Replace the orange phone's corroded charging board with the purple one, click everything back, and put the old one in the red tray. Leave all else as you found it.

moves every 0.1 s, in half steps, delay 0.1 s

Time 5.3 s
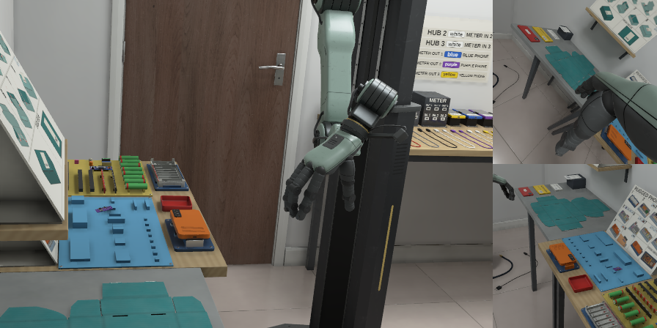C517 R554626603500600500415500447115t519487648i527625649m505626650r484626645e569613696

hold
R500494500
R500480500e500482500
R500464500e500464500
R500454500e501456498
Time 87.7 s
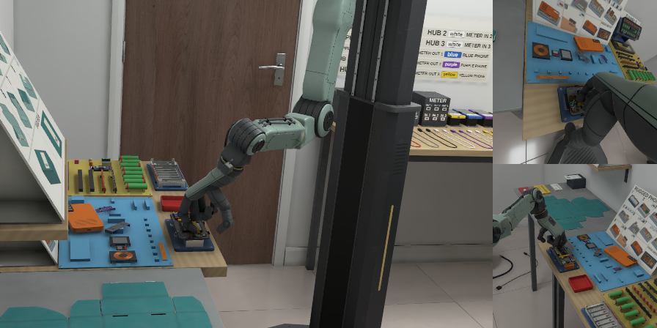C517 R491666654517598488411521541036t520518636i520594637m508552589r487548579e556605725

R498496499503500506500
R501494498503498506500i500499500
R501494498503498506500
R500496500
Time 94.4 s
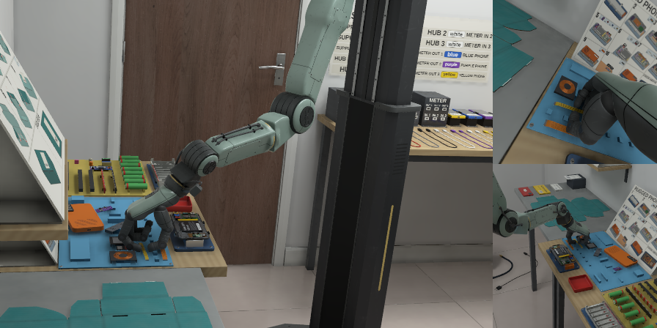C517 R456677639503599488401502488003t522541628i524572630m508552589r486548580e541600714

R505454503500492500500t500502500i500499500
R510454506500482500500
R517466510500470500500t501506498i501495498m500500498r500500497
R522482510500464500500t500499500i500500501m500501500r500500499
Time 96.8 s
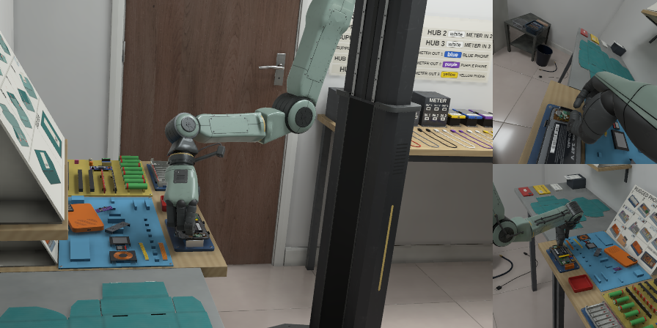C517 R482667652512599503506502400000t522543628i524570631m508552589r486548580e541603725

R510504503500486500500
R503502502501494498500
hold
R500500500
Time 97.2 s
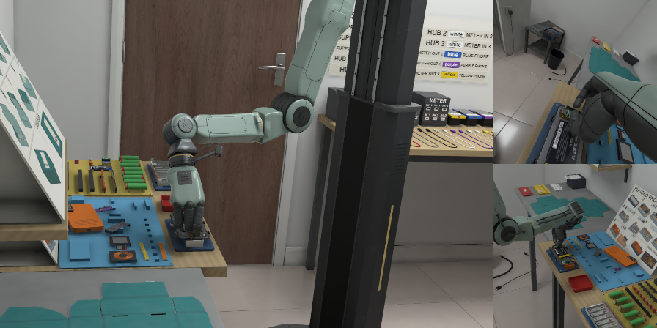C517 R484668653511599504515502401000t522543628i524570631m508552589r486548580e540602724

hold
R500502500
R500506500
R500512500
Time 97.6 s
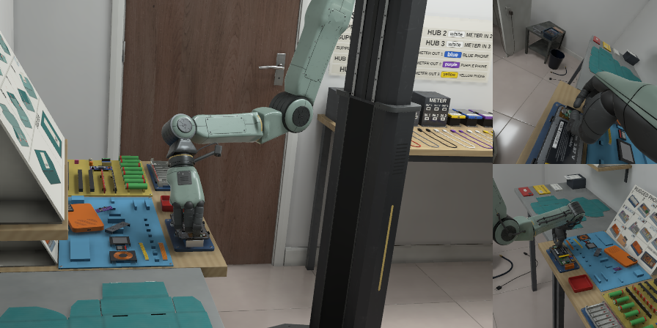C517 R484668653512599504515503401000t522543628i524570631m508552589r486548580e540602724

R500514500502498501500
R500512500
hold
hold
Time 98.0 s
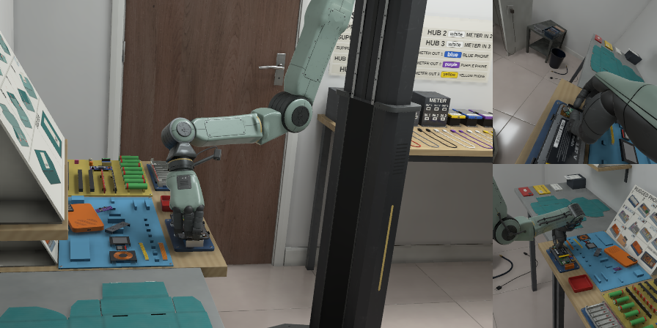C517 R484671653511599505516503401000t522543628i524570631m508552589r486548580e540602724

Rt500501501i500498500
Rt500504501i501495500
hold
Rt500504500i501495500
Rt500500499i500499499
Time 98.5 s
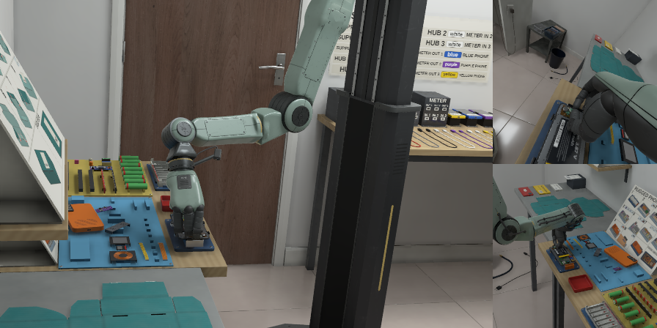C517 R484670653511599505516503401000t522545629i525567632m508552589r486548580e540602724

R500496500t500502498i500497498m500500498r500500498
R502488501t501505497i501495497m500500496r500500496
R500482500i501495497
R500484500t501506497i501494497m500500496r500500496
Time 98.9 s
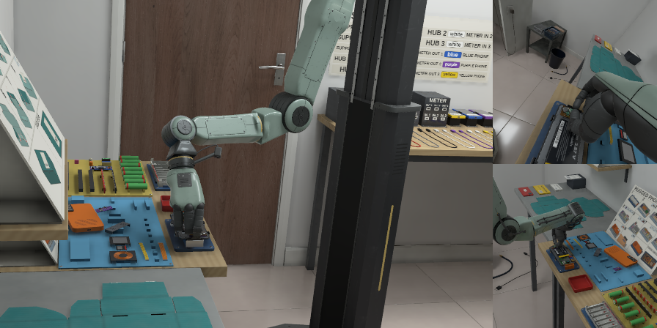C517 R484668653511599505516503401000t523545629i525567631m508552586r486548576e540602724

R500490500m500500496r500500497
Rm500500496r500500497
Rm500500496r500501497
hold
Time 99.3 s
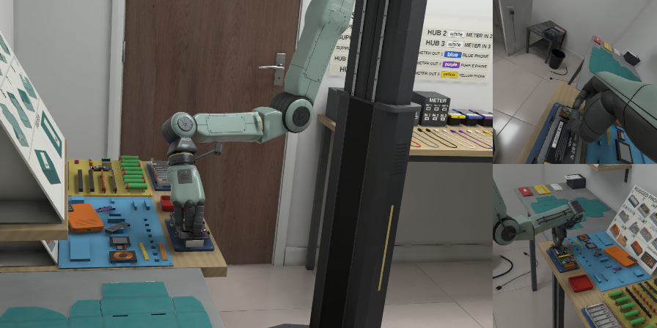C517 R484667653511599505516503401000t522545629i525567631m508552581r486549572e540602724

R499500502500502500500m500500496r500501497
R492500507500510500500
R482500515500518500500m500501497r500501497
R473498524500526500500
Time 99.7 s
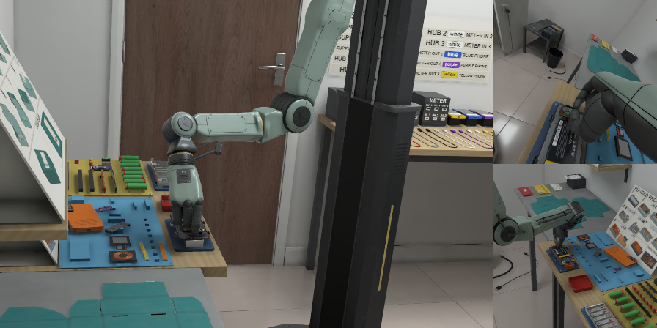C517 R482667654512599504509503400000t522545629i525567631m508553577r486550569e541603725

R467500530500534500500
R464500530500538500500r500501499
R463500532500538500500
R463500532499536502500
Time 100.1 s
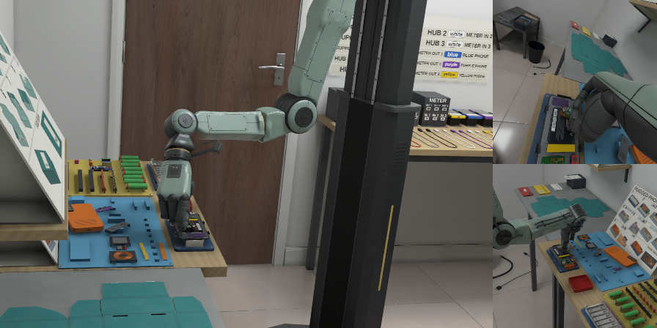C517 R473667661513599500478503402000t522545629i525567631m508554576r486551567e544604729

R463500532499536502500
R463500532502538501500
R463498532502538501500
R465500533502538501500
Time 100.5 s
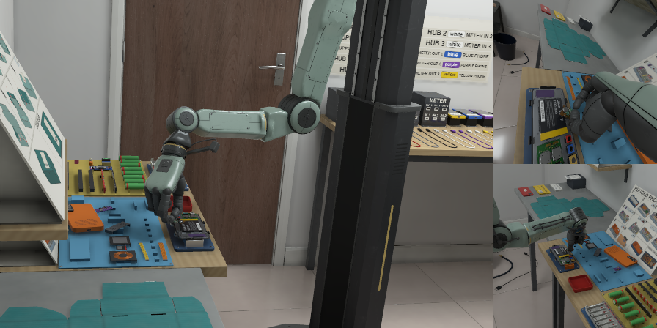C517 R466667668513599497454503411000t522545629i525567631m508554576r486551567e547605732

R466500531502538501500
R464500530499536502500
R464500530499536502500
R463500532502538501500
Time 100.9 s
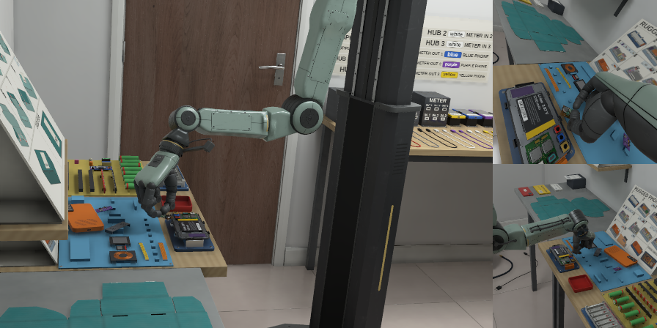C517 R458667674511599493431503428000t522545629i525567631m508554576r486551567e549605733

R463500532502538501500
R466500531502536501500
R466500531502536501500
R464500530502538501500
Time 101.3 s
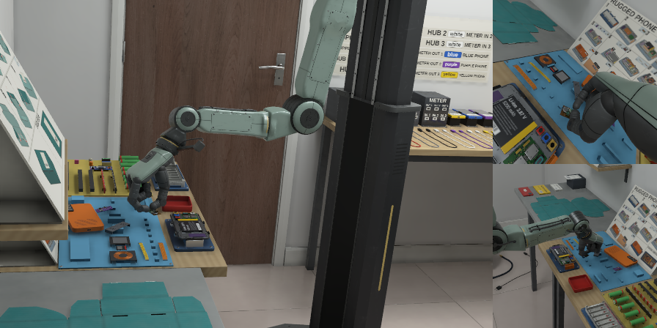C517 R450667681509599491413503450000t522545629i525567631m508554576r486551567e549605734

R464502530500538500500
R464506530500538500500
R467514530502536501500
R472530525502530501500
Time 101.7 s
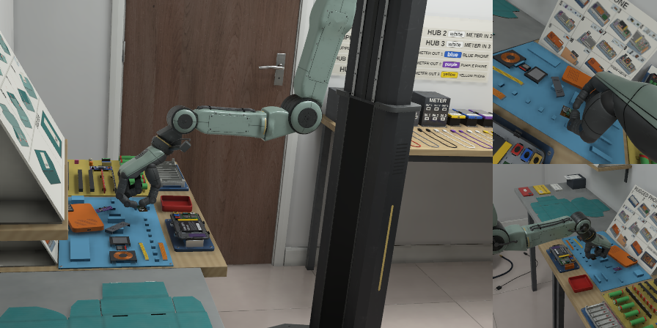C517 R442668688507599488403504477000t522545629i525567631m508554576r486551567e548605733

R478544518502520501500
R489540507501510503500
R499528502t501505498i501496498
R502514501502500501500t500502499i500498499
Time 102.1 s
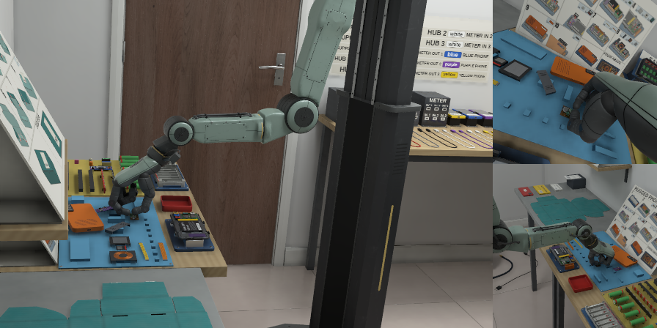C517 R439676690505599488401503486000t522545629i525567631m508554576r486551567e546604733

Rt500499500i500501500
hold
Rt500498500i500502500
Rt500497500i499504500m500499504r500498504
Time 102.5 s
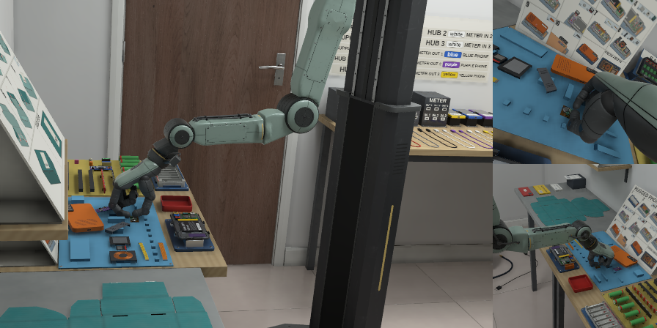C517 R439677690505599489401503486000t522544629i525568631m508554576r486551567e546604733

Rt500498500m500500507r500497507
Rm500500507r500497508
Rm500500507r500499506
Rm500498505r500500504
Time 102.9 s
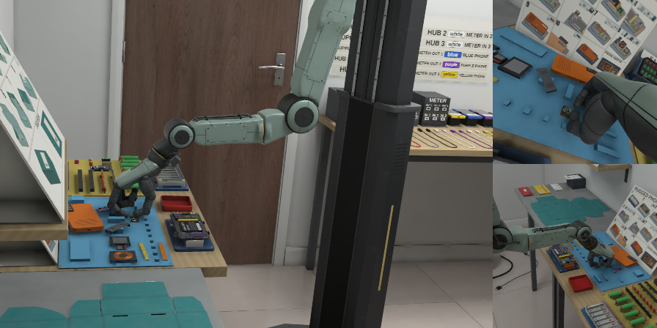C517 R439677690505599489401503486001t522542629i524571631m508553584r486548576e546604733

Rm500499504r500501503
Rm500500503r500500502
hold
R500498500
R500486500
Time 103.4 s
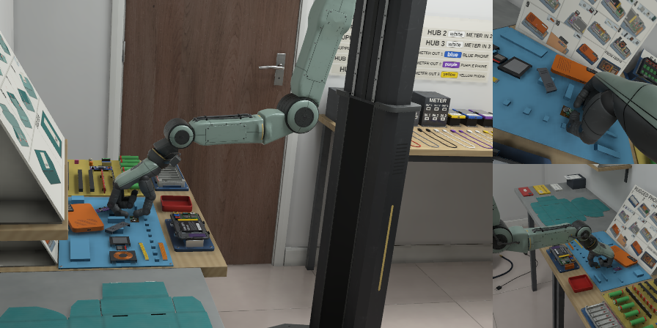C517 R439677690505599489401503486001t522542629i524571631m508552589r486548579e546604733

R500474500r500500501
R500472500
R501476498
R501486498
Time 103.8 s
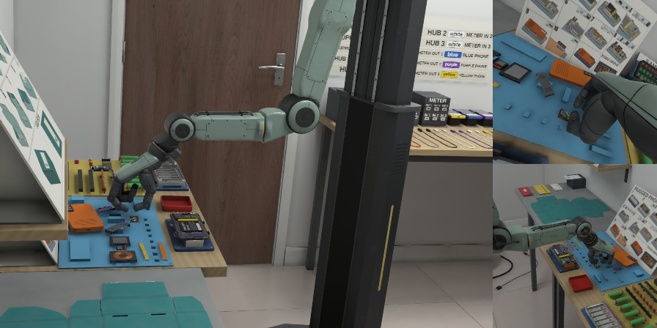C517 R439671690505599489401503486001t522542629i524571631m508552589r486548580e547604733

hold
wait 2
R499498502
Re502514501
Re502526501
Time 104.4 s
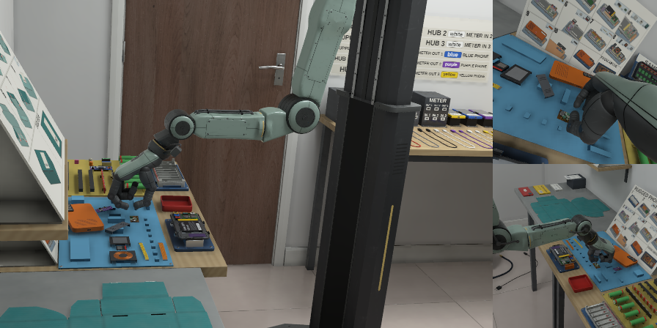C517 R439670690505599489401503486001t522542629i524571631m508552589r486548580e547605733

Re502532501
Re500534500
Re500536500
Re500536500
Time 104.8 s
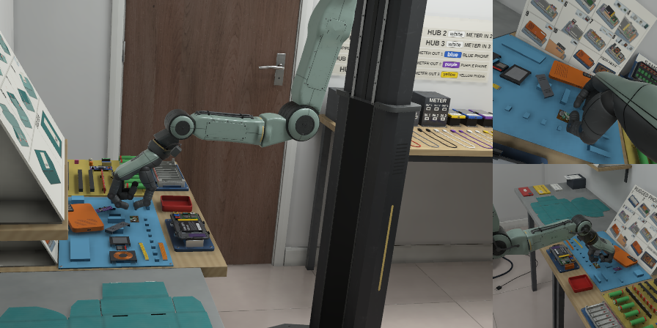C517 R439671690505599489401503486001t522542629i524571631m508552589r486548580e547613733

Re498532499
R500500500e498528499
Re498520499
R500502500
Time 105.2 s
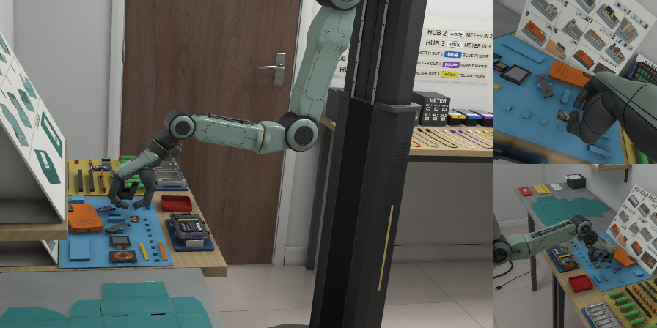C517 R439671690505599489401503486001t522542629i524571631m508552589r486548580e547619733

hold
hold
hold
R496500500500510500500
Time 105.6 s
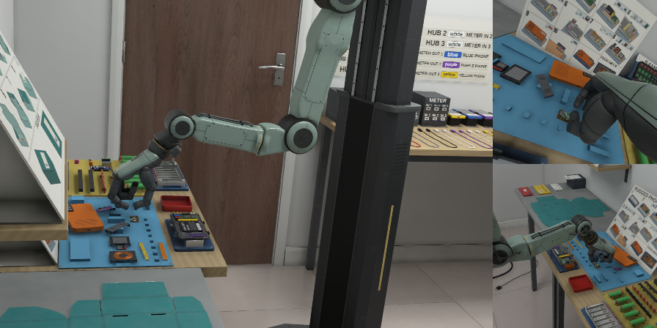C517 R439671690505599489401503486001t522542629i524571631m508552589r486548580e547619733

R492500502502520501500
R487500502503528502500
R484500504505534503500
R484500504505536503500
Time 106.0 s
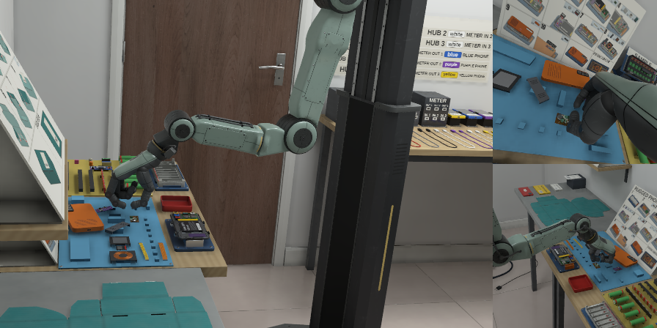C517 R436671691501599490400502507001t522542629i524571631m508552589r486548580e545619731

R482502504504536500500
R481500505504538500500
R481500505506538501500
R482500504506538501500
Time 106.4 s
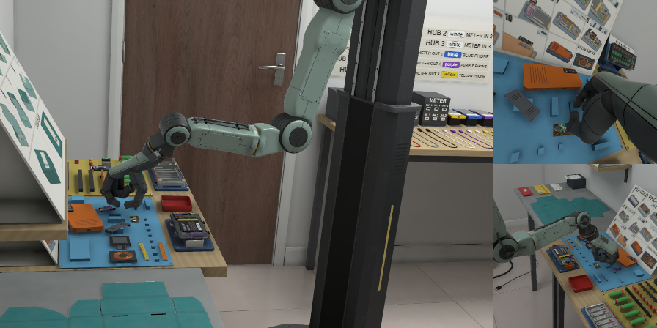C517 R432671692498600493406501535001t522542629i524571631m508552589r486548580e540617727

R482502504507538499500
R482502504507536499500
R481500505505536499500
R481500505505538499500
